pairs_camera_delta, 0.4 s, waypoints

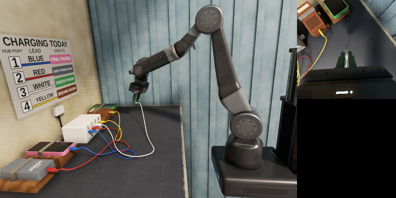R -75 10 1024, -25 83 51, 64 -25 72, 11. Base. Camera 371, -7 -96 -26

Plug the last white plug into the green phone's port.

position x=-53 y=+4 z=+90 rotation rx=-1.8 ry=-23.5 rz=-6.2 grip=-11 | base forward=+0 left=+0 turn_left=+0.0
